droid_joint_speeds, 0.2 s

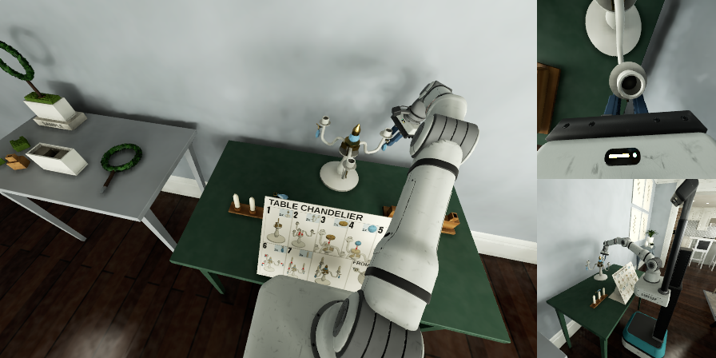R joints 17 65 44 15 74 43, 781 -158 953, 5 25 -97, 90 41 15, 19. Torso joints 545. Base. Head 13 52. Camera -2 167 1570, 60 14 -78, 23 -97 0

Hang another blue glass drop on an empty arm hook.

[0.00, -0.01, 0.03, 0.00, -0.01, -0.01, 0.73, 0.000, 0.000, 0.000, 0.00, 0.00, 0.00]
